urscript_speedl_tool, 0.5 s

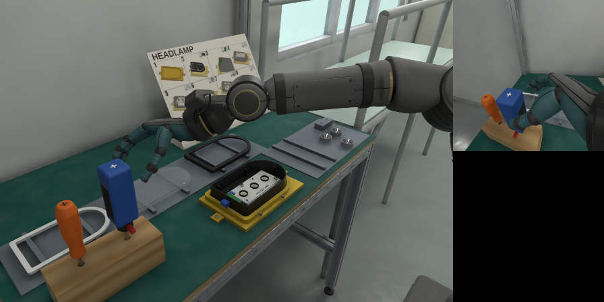R -152 298 457, -56 62 -55, -70 0 72, 67, tips 13 -1 105, 20 79 105, 5 79 105. Base. Camera 507, 0 51 86, 100 -1 0

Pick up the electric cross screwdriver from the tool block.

speedl(in_tool([-0.001, -0.001, 0.061, 0.00, 0.00, 0.00]), a=5)
rq_move(76)
set_thumb([0.001, 0.023, 0.001])
set_index([-0.001, -0.011, 0.001])
set_middle([-0.002, -0.014, 0.000])
set_base([0.000, 0.000, 0.000])
